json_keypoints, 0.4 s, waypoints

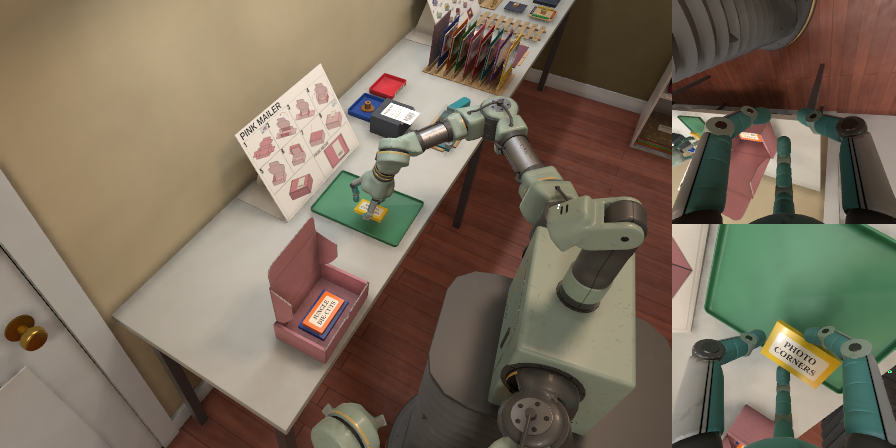R 509 -377 70, 28 -6 -96, -94 19 -29, 51, tips 0 -32 147, 31 16 147, -30 16 147. L 317 264 175, 6 -37 -93, -16 91 -38, 35, tips 0 26 147, 23 -13 147, -22 -13 146. Base. Camera 228 570 1105, 24 -62 -75, -93 -36 0
{"right": {"points": [474.8, -370.4, 184.9, 542.0, -384.3, 80.2, 475.3, -370.6, 59.7], "thumb": [0.0, -32.3, 146.5], "index": [30.6, 16.2, 147.1], "middle": [-29.9, 16.0, 146.7]}, "left": {"points": [309.6, 308.8, 286.5, 312.9, 289.6, 164.9, 321.8, 239.0, 185.8], "thumb": [0.0, 25.7, 146.7], "index": [22.5, -12.7, 146.7], "middle": [-22.1, -12.9, 146.4]}, "base": [0.0, 0.0, 0.000]}

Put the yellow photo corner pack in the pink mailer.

{"right": {"points": [458.3, -328.0, 194.9, 512.6, -357.8, 88.4, 465.8, -331.5, 71.9], "thumb": [0.0, -32.2, 146.6], "index": [15.3, 13.5, 142.8], "middle": [-16.0, 13.8, 142.6]}, "left": {"points": [309.8, 309.2, 286.3, 313.0, 290.1, 164.6, 322.0, 239.1, 185.7], "thumb": [0.0, 26.0, 146.8], "index": [22.9, -12.8, 146.8], "middle": [-22.5, -13.2, 146.6]}}
